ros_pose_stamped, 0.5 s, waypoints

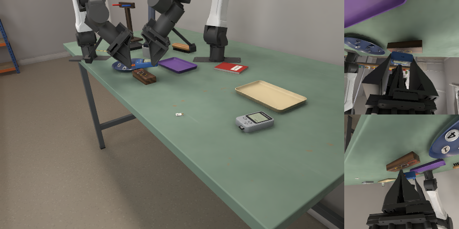R 313 5 55, -18 65 -74, -97 -25 1, 0. L 279 93 63, 17 -62 -76, 96 26 0, 49. Camera 1083 352 326, -84 -22 -50, -22 97 -5
right_pose: {position: {x: 0.3126, y: 0.0047, z: 0.0551}, orientation: {x: -0.736, y: 0.570, z: 0.292, w: 0.217}}
right_gripper: {position: 0.0000}
left_pose: {position: {x: 0.2794, y: 0.0931, z: 0.0632}, orientation: {x: 0.570, y: 0.746, z: -0.210, w: 0.272}}
left_gripper: {position: 0.0491}

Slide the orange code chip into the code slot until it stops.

right_pose: {position: {x: 0.3106, y: 0.0072, z: 0.0539}, orientation: {x: -0.735, y: 0.577, z: 0.285, w: 0.213}}
left_pose: {position: {x: 0.2778, y: 0.0942, z: 0.0623}, orientation: {x: 0.570, y: 0.748, z: -0.210, w: 0.269}}
left_gripper: {position: 0.0447}
